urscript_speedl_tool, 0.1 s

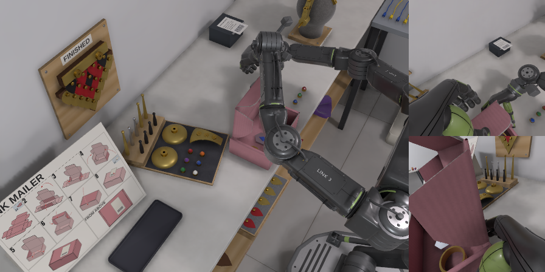R 223 1208 1123, 17 69 -70, -97 1 -23, 96, tips 15 -10 123, 21 105 125, 4 104 125, -12 104 122, -28 103 103. L 191 979 1087, 39 91 15, 69 -18 -70, 45, tips 15 -17 125, 21 -76 125, 4 -77 125, -13 -76 122, -27 -79 109. Base. Camera 1262, 0 77 63, 100 0 0

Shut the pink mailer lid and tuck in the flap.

speedl(in_tool([0.000, 0.000, 0.000, 0.00, 0.00, 0.00]), a=5) # right
rq_move(0) # right
set_thumb([0.000, 0.000, 0.000]) # right
set_index([0.000, 0.000, 0.000]) # right
set_middle([0.000, 0.000, 0.000]) # right
set_ring([0.000, 0.000, 0.000]) # right
set_little([0.000, 0.000, 0.000]) # right
speedl(in_tool([-0.030, -0.060, 0.044, -0.19, 0.10, -0.16]), a=5) # left
rq_move(150) # left
set_thumb([0.000, 0.000, 0.000]) # left
set_index([0.000, 0.000, 0.000]) # left
set_middle([0.002, -0.010, 0.000]) # left
set_ring([0.000, 0.000, 0.000]) # left
set_little([0.000, 0.013, -0.001]) # left
set_base([0.000, 0.000, 0.00])
